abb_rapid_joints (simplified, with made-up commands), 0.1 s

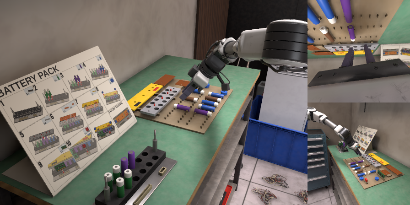R joints -55 108 102 126 120 59 89, 762 -47 88, 59 -3 -80, -8 99 -9, 31. Torso joints 621. Base. Camera 503 918 557, 33 -83 -45, -93 -37 0
MoveAbsJ [-54.5,108.3,102.2,125.6,120.4,58.9,88.8], v10, fine, tool0;
g_MoveTo 30.9;
Set_torso [620.7];
Set_base [0.0,0.0,0.0];

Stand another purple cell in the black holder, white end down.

MoveAbsJ [-51.5,108.6,104.9,124.9,121.4,57.1,95.7], v150, fine, tool0;
